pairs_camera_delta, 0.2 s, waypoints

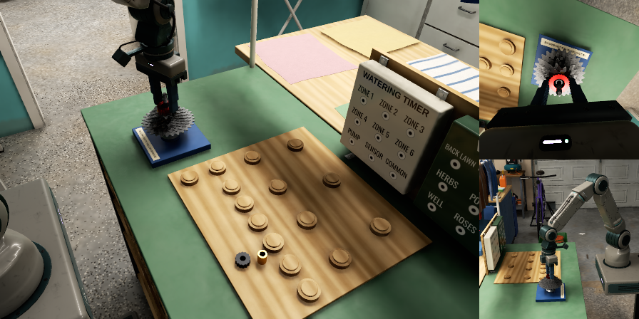R -170 -131 861, -1 74 67, -78 -42 45, 40. Base. Camera 1461, 1 -74 -67

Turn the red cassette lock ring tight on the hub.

position x=+1 y=+1 z=+1 rotation rx=-0.4 ry=+21.1 rz=+19.1 grip=-10 | base forward=+0 left=+0 turn_left=+0.0
